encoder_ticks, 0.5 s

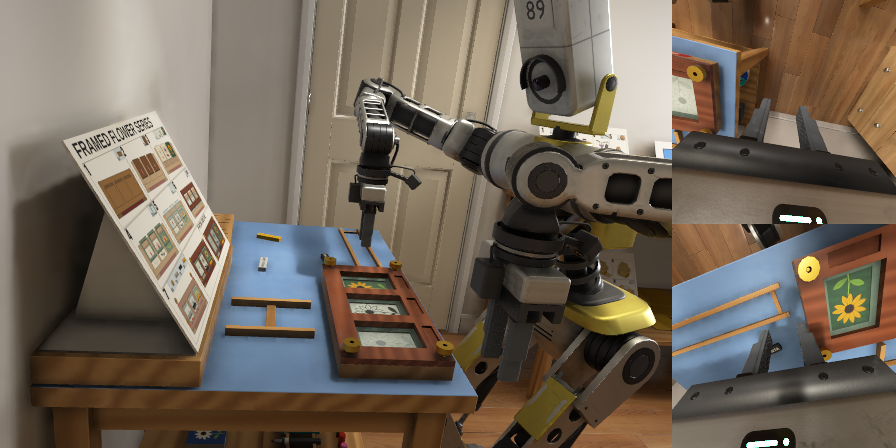R joints 116 47 -115 125 -78 76 -88, 350 -163 83, 0 0 -100, 32 95 0, 35. L joints 123 68 -120 104 -78 89 -162, 416 355 121, 0 0 -100, 24 97 0, 36. Torso joints 286. Base. Camera 783 739 403, -36 -89 -28, -93 34 10
3373,2577,738,3469,1162,2907,1042,35,3451,2825,688,3227,1159,3059,209,36,286,0,0,2048

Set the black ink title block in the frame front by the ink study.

3387,2638,699,3392,1165,2925,1451,35,3451,2825,688,3227,1158,3059,209,36,286,0,0,2048
